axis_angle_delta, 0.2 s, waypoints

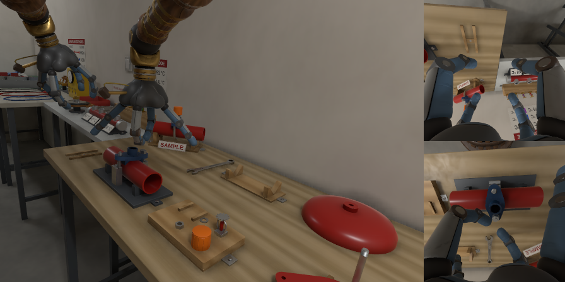R 570 41 1004, 0 0 -100, 74 67 0, 23, tips 0 -22 163, 146 0 158, 0 21 163, -145 0 158. L 500 406 1087, 39 15 -91, -70 69 -19, 110, tips 0 65 179, 64 0 179, 0 -65 179, -65 0 178. Base. Camera 199 -593 1238, 69 67 -29, 71 -69 9

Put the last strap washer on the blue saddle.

right position: 0.0 -3.4 0.4; rotation: -0.04 0.02 -1.00 1.8; gripper: 2.3; thumb: 0.0 0.0 0.0; index: 0.0 0.0 0.0; middle: 0.0 0.0 0.0; ring: -0.1 0.0 -0.1
left position: 0.0 0.0 0.0; gripper: 11.0; thumb: 0.0 0.0 0.0; index: 0.0 0.0 0.0; middle: 0.0 0.0 0.0; ring: 0.0 0.0 0.0
base: 0.0 0.0 0.0
